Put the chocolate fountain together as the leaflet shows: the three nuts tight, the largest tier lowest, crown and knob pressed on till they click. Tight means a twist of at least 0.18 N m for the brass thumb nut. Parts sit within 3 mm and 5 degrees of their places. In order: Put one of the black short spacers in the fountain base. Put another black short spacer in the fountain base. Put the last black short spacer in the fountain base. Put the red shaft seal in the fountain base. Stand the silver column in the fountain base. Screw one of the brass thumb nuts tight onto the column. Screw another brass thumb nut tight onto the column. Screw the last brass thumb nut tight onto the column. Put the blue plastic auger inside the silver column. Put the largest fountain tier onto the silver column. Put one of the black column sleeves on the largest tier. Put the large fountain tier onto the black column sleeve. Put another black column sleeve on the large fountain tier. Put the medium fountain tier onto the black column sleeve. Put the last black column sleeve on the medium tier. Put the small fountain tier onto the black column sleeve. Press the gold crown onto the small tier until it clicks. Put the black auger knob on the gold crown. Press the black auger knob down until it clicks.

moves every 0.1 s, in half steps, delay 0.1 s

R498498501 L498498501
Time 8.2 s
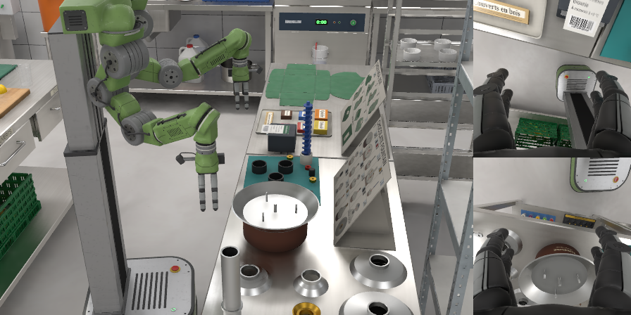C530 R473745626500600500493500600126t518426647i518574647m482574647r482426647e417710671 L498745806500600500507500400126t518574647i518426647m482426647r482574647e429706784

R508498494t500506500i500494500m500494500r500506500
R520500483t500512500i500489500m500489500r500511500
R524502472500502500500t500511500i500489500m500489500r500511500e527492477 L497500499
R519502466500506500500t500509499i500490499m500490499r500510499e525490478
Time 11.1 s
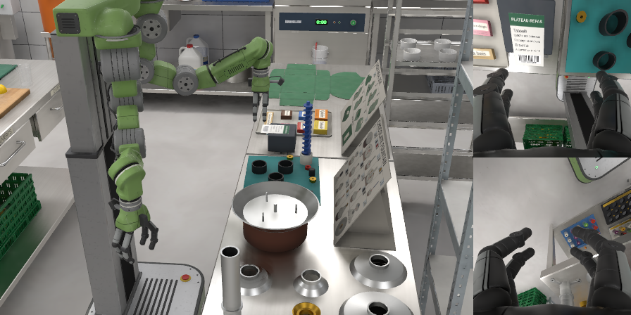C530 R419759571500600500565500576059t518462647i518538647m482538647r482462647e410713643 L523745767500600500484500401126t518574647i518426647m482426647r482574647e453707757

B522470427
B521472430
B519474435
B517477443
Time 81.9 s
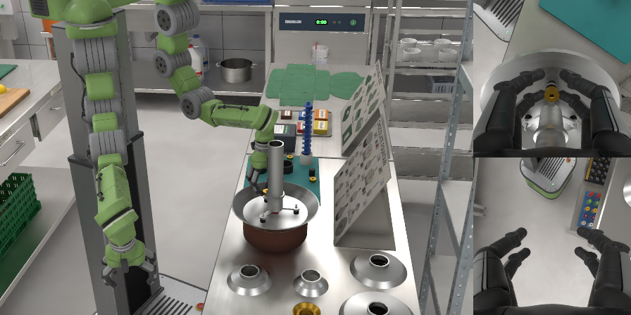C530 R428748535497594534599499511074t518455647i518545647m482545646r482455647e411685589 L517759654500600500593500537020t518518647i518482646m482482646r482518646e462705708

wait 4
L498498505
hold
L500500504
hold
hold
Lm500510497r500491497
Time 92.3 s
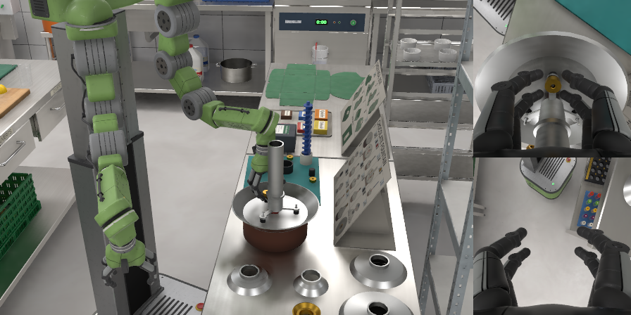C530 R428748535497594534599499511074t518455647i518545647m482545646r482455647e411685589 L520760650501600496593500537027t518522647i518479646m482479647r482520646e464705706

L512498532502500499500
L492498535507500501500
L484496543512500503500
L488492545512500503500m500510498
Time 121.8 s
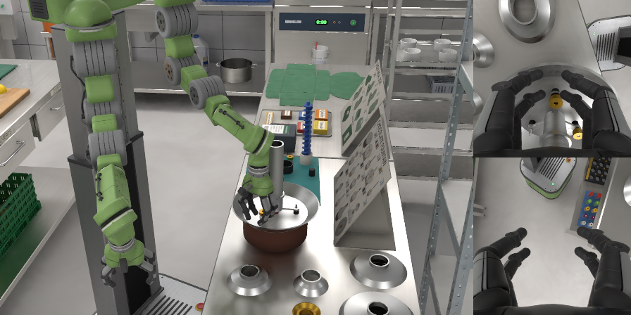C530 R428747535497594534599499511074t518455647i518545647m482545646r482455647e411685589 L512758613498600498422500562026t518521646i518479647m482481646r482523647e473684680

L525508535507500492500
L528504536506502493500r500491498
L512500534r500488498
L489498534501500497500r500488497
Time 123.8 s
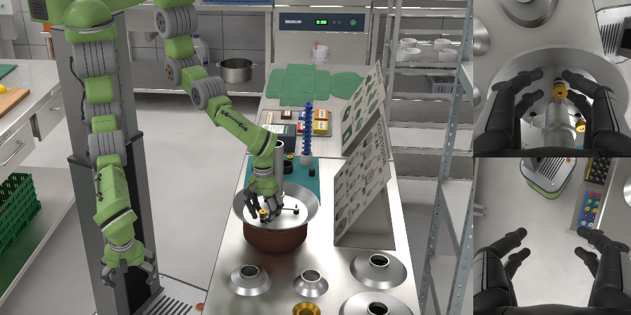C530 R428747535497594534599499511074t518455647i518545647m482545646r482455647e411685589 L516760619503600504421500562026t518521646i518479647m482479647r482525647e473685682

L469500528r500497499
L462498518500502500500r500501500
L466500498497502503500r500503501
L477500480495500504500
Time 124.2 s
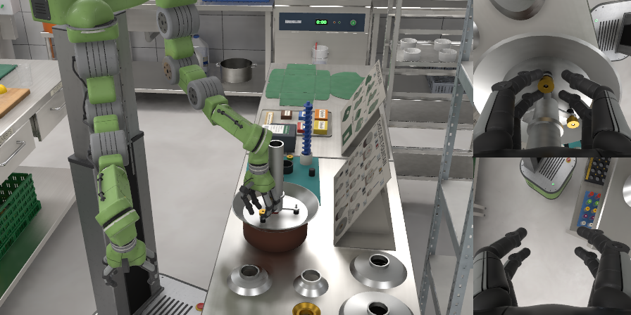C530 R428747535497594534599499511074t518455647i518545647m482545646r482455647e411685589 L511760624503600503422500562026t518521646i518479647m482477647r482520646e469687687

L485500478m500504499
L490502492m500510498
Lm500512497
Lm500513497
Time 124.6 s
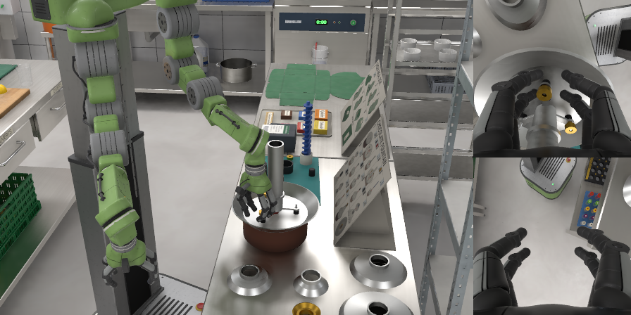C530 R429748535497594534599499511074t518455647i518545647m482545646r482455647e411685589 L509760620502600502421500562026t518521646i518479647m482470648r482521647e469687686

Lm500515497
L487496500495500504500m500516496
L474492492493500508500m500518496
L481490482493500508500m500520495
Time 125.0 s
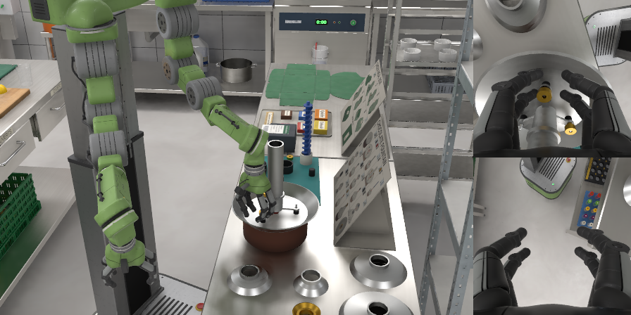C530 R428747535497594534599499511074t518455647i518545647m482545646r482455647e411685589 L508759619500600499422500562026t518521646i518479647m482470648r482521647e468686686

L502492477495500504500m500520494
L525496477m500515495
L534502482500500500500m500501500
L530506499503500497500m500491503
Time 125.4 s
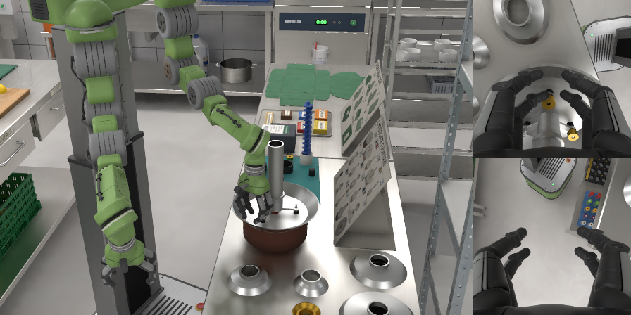C530 R428747535497594534599499511074t518455647i518545647m482545646r482455647e411685589 L509758614497600497422500562026t518521646i518479647m482490643r482521647e472685681

L523510520506500495500m500489504
L523508531507500492500r500499499
L529502533507500492500m500496501
L517498532504500494500r500491498
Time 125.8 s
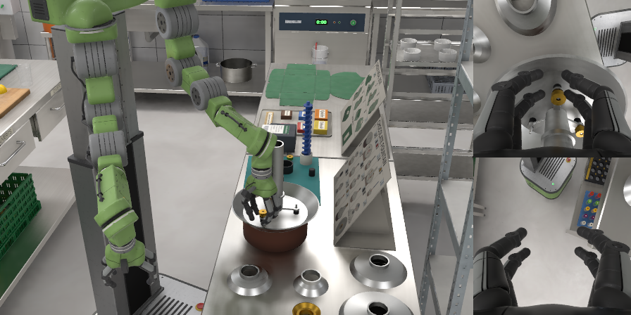C530 R428748535497594534599499511074t518455647i518545647m482545646r482455647e411685589 L514760617501600502422499562026t518521646i518479647m482480647r482529648e474685681

L494498534503500497500r500490498
L475500531
L464498521500500500500r500499500
L464498503497500503500r500501500
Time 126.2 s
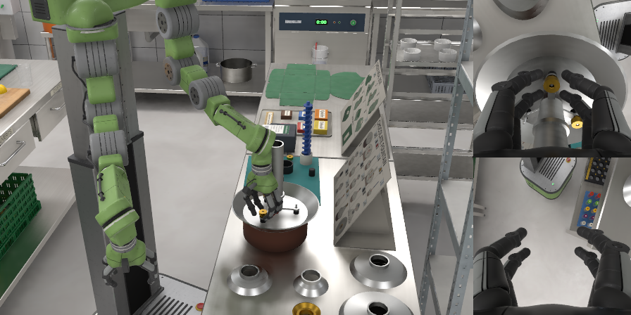C530 R429747535497594534599499511074t518455647i518545647m482545646r482455647e411685589 L513760623503600503421500562026t518521646i518479647m482479647r482520646e469687687

L473500484495500504500r500502500
L473496471492502506500
L466492469491502509500m500510498
L478490472493500508500m500515497
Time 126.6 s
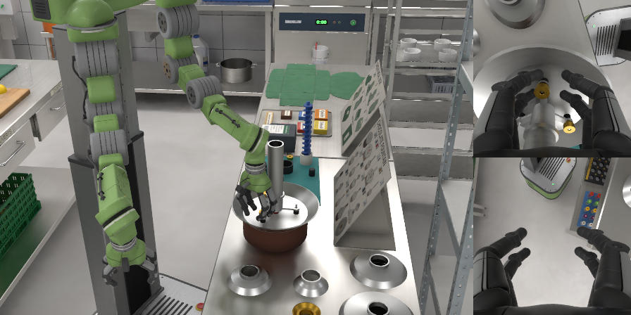C530 R429747535497594534599499511074t518455647i518545647m482545646r482455647e411685589 L508759620500600499422500562026t518521646i518479647m482467649r482521646e468686687

L503490474495500504500m500516497
L525496477
L536502483500500500500m500501500
L533506500503500497500m500497501
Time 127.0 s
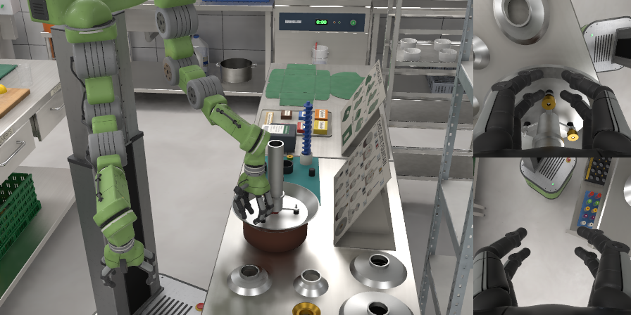C530 R428747535497594534599499510074t518455647i518545647m482545646r482455647e411685589 L509758614497600497422500562026t518521646i518479647m482483646r482521646e472684681

L523510520506500493500m500496501
L521508532509500491500
L528504536508500494500
L518500534505500496500r500491499
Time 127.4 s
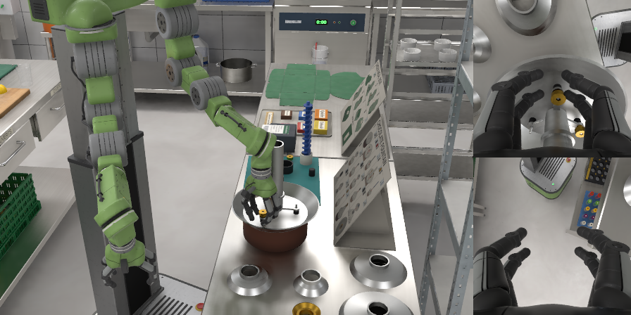C530 R428748535497594534599499511074t518455647i518545647m482545646r482455647e411685589 L514760617501600502421499562026t518521646i518479647m482479647r482529647e474684681

L494498534r500490499
L474500530r500495499
L464498521r500499500
L464498503498502501500r500502500
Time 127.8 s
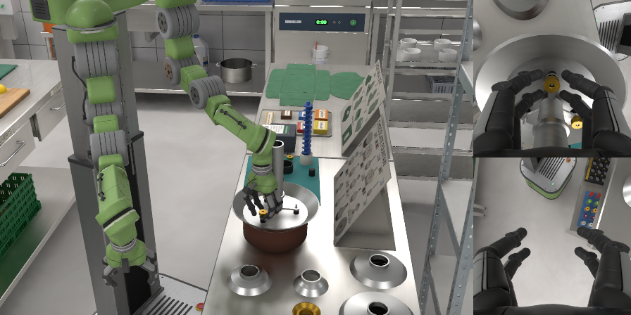C530 R429747535497594534599499511074t518455647i518545647m482545646r482455647e411685589 L513760624502600503421500562026t518521646i518479647m482479647r482520646e469686687

L474498481495500504500
L473496471493500508500
Re501498497 L467492471491502509500m500510498e496504495
L479490474492502506500m500515497
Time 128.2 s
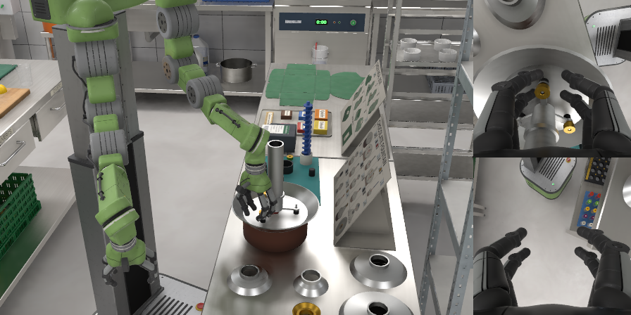C530 R429747535497594534599499511074t518455647i518545647m482545646r482455647e411685589 L508759620500600500421500562026t518521646i518479647m482467649r482522646e468686686

L503492474495500504500m500516496
L525494477
L534502484500500500500t500501501m500501500
L533508500503500497500m500497501
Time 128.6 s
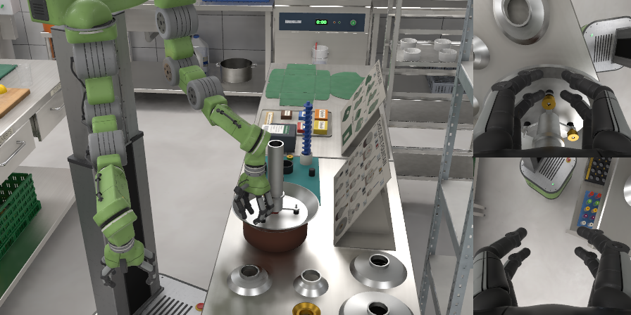C530 R428747535497594534599499510074t518455647i518545647m482545646r482455647e411685589 L509758614497600497422500562026t518521646i518479647m482483645r482522646e472685681

L524510520506500493500m500496501
L521506530507500492500m500497501
L527504534507500492500r500493500
L518500534505500496500r500491499
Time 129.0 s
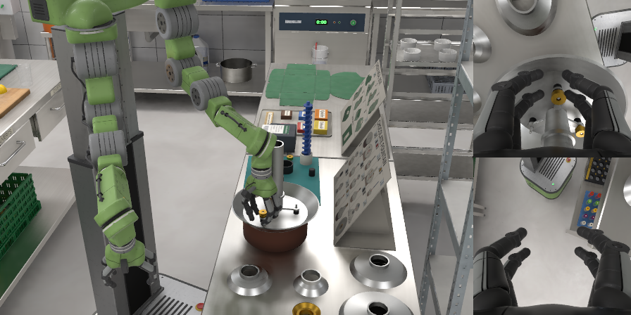C530 R428748535497594534599499511074t518455647i518545647m482545646r482455647e411685589 L514760617501600502421499562027t518522647i518479647m482479646r482529648e473685681

L494498536503500497500r500489498
L474500530r500495499
L464500521500502500500r500499500
L464498503497502503500r500502500
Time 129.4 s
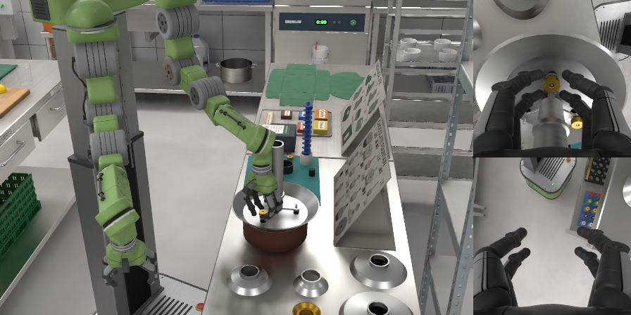C530 R429747535497594534599499511074t518455647i518545647m482545646r482455647e411685589 L513760623503600503421500562027t518522647i518479647m482479647r482519646e469687687

L473498484495500504500
L473496471492500506500
L467492471491500509500m500511498
L481490473493500508500m500515497
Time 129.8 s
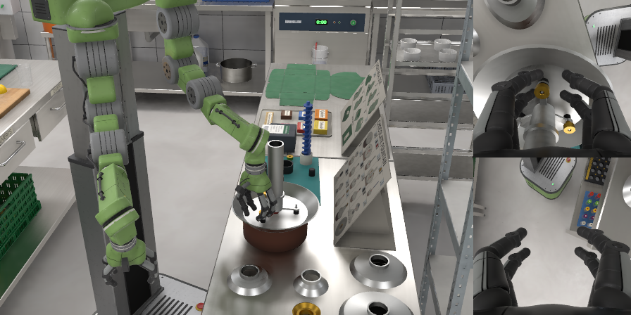C530 R429747535497594534599499511074t518455647i518545647m482545646r482455647e411685589 L508760620500600499421500562027t518522647i518479647m482467649r482521646e468686687

L503490474m500517496
L522496476
L534502482500500500500m500501500
L533508500503500497500t501500499m500496501
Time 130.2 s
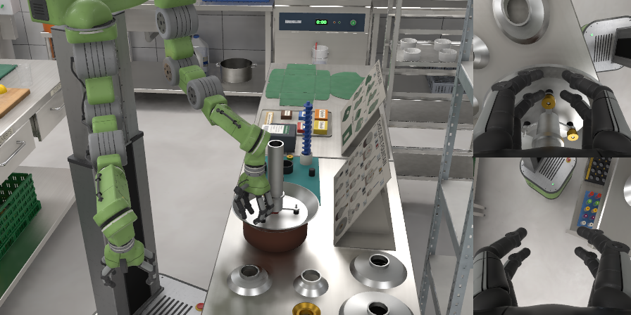C530 R428747535497594534599499511074t518455647i518545647m482545646r482455647e411685589 L509759614497600497422499562027t518522647i518479647m482483645r482521646e472684681

L524510520506500493500
L521508530507500492500m500497501
L527504534508500494500r500494500
L518498534505500496500t499500500r500491499
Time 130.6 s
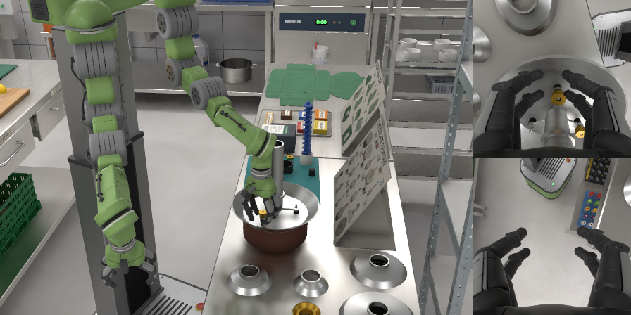C530 R428748535497594534599499511074t518455647i518545647m482545646r482455647e411685589 L514760617501600502421499562027t519522646i518479647m482479646r482529648e474685681

L496498535503502497500r500490498
L486500526
L490498511r500499500
Lr500502500
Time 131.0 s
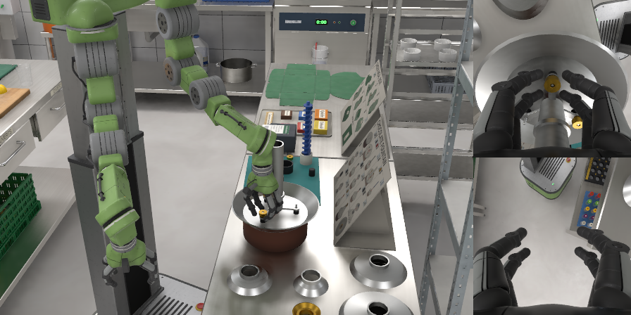C530 R429747535497594534599499511074t518455647i518545647m482545646r482455647e411685589 L514760623503600504422500562027t518522646i518479647m482479647r482519646e471686685

hold
hold
L491500509
L477500513
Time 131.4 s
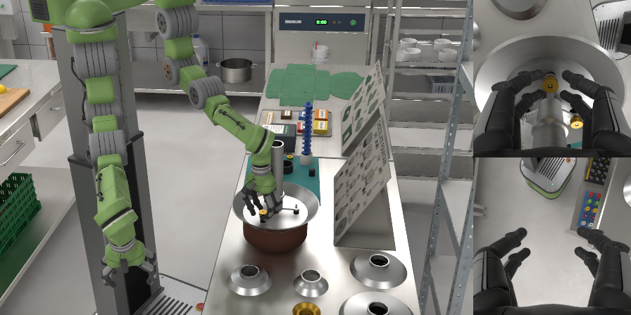C530 R428748535497594534599499511074t518455647i518545647m482545646r482455647e411685589 L514760623503600504422500562027t518522646i518479647m482479647r482521646e471686685

L472500502496498502500
L476498482495498503500
L474494472492500506500
L469490470491502509500m500508498
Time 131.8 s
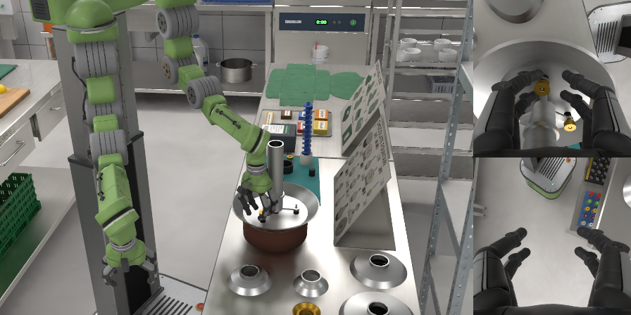C530 R429747535497594534599499511074t518455647i518545647m482545646r482455647e411685589 L510760622502600502421500561027t518522646i518479647m482470648r482522646e469686686

L480490472492502506500m500513497
L504490471495500504500m500514497
L525494477
L535502486500500500500m500500501
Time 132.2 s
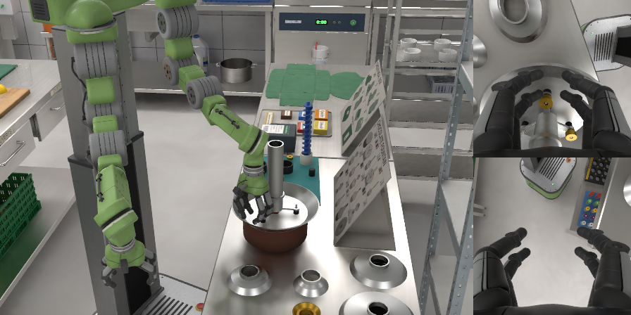C530 R428747535497594534599499511074t518455647i518545647m482545646r482455647e411685589 L508758614498600498422500562026t518522646i518479647m482481646r482522646e472684682

L531506501503500497500m500497501
L522510519506500493500
L523510531509500491500i500498500r500497500
L530506537507500492500i500499500
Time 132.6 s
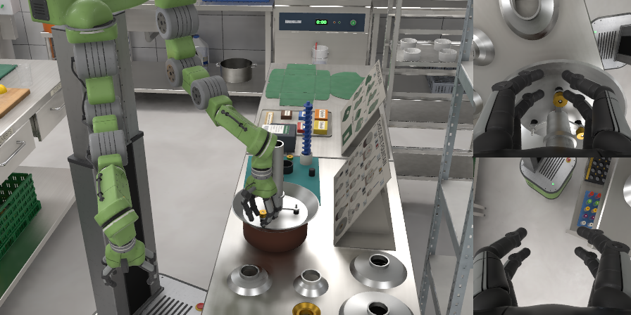C530 R428748535497594534599499511074t518455647i518545647m482545646r482455647e411685589 L513760615500600501421499562026t518522646i518479647m482479647r482529647e474684680

L519500535504500494500r500488499
L496498535503502497500r500487498
L474498530r500493499
L462500522500500500500r500500499
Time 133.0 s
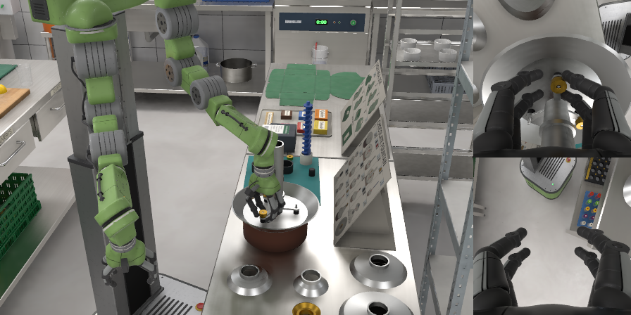C530 R429747535497594534599499511074t518455647i518545647m482545646r482455647e411685589 L515761622503600504421500562027t518522646i518479646m482479647r482519646e471686685

L464498503496500502500r500502500
L475498483495500504500r500503500
L476496472493500508500
L469492470491500509500m500508498
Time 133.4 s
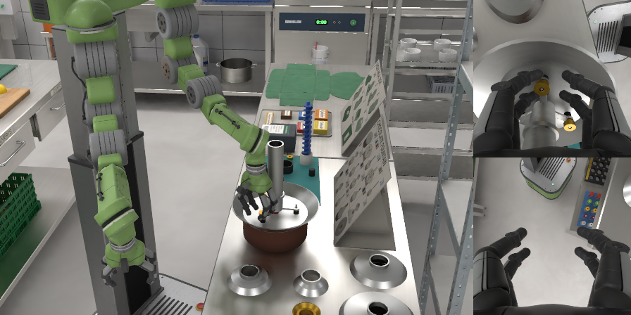C530 R428747535497594534599499511074t518455647i518545647m482545646r482455647e411685589 L510760622502600502421501561027t518522646i518479646m482470648r482521646e469686686

L481490473492502506500m500513497
L503490474495502504500m500514497
L524494476
L534500484500498500500m500500501
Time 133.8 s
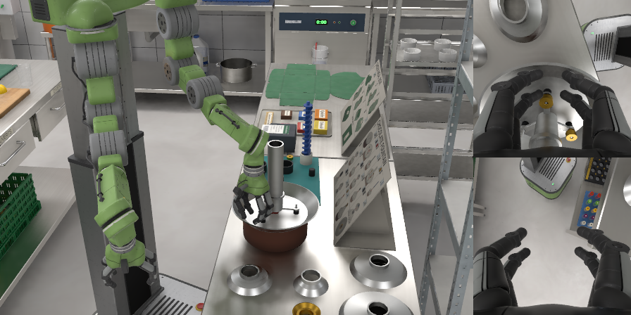C530 R428747535497594534599499511074t518455647i518545647m482545646r482455647e411685589 L508759615498600497422500562027t518522646i518479646m482481646r482521646e471684682

L532508503503500497500m500497501
L524510520506500493500
L523508531509500491500m500498500r500498500
L531506538510500493500r500493499
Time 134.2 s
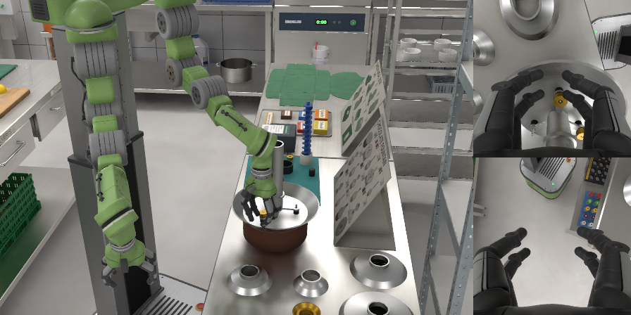C530 R428748535497594534599499511074t518455647i518545647m482545646r482455647e411685589 L513760614500600500421500561027t518522646i518479646m482479647r482529647e473684680

L521502541505502496500r500488498
L497498537501502497500r500486498
L484500523r500493499
L481498502r500499500
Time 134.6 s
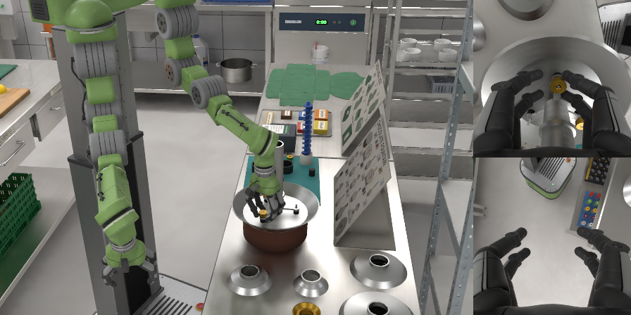C530 R429747535497594534599499511074t518455647i518545647m482545646r482455647e411685589 L516761622503600504421500561027t518522646i518479646m482479646r482520646e472685684

L480498485498500501500r500502500
L479498479495500504500
L488500484495490504500r500502500
L499500494495474503500
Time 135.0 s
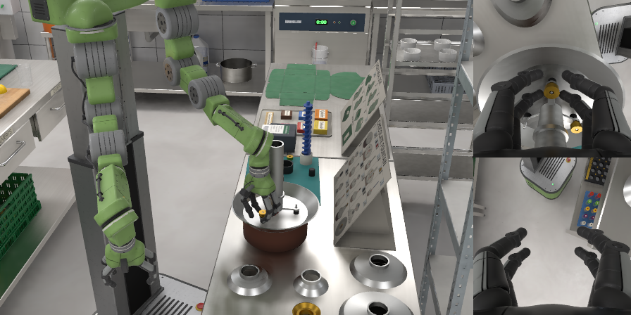C530 R428748535497594534599499511074t518455647i518545647m482545646r482455647e411685589 L511761619501600502421500561027t518522646i518479646m482479646r482520646e471685683

L504498500496464502500
L506496504498462501500
L505496502498462501500
L504498500500462500500
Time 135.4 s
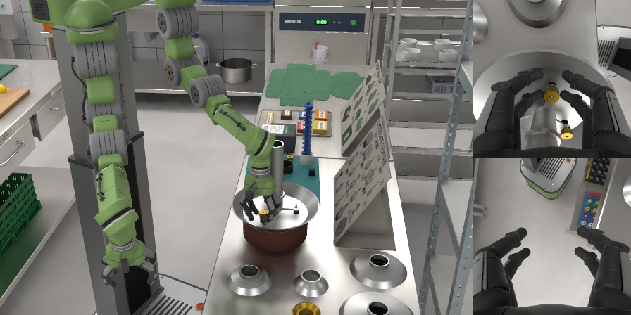C530 R428747535497594534599499511074t518455647i518545647m482545646r482455647e411685589 L513761618500600500407500538027t518522646i518479646m482479646r482521646e472683682

L503500501500462500500
L503500501500464500500
L503498501499474498500
hold
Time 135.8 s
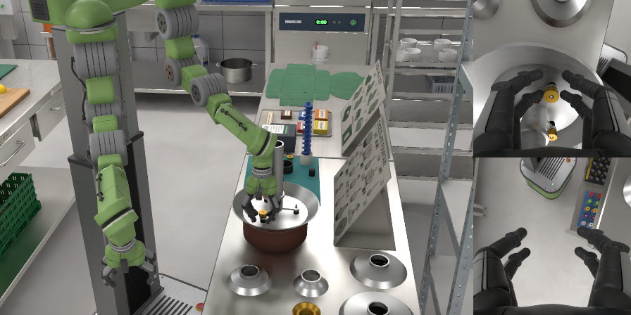C530 R428748535497594534599499511074t518455647i518545647m482545646r482455647e411685589 L514761617500600500401500511027t518522646i518479646m482479646r482521646e473682682

L500498504
hold
Li500501500m500501500
L499498503500504500500t501494500i500506500m500506500r500494500
